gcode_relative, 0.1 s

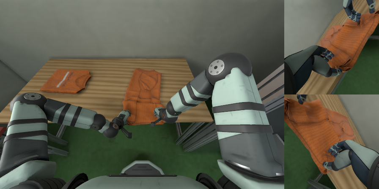R 435 -101 50, -7 -1 -100, 97 22 -7, 34, tips 11 16 104, 19 62 106, 4 62 105, -11 63 102. L 418 93 58, 19 -7 -98, -94 27 -21, 44, tips 13 -11 104, 18 -68 105, 4 -68 105, -11 -68 102. Base. Head 0 52. Camera 130 1 689, 61 0 -79, 0 -100 0

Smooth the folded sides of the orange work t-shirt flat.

T1 G91 G1 X0.0 Y-2.1 Z-1.5 A-0.1 B0.3 C-2.8 S32.8
T1 M100 (index) -0.9 0.0 0.1
T1 M100 (middle) 0.5 0.3 1.2
T2 G91 G1 X0.0 Y0.0 Z0.0 A0.0 B0.0 C0.0 S44.2
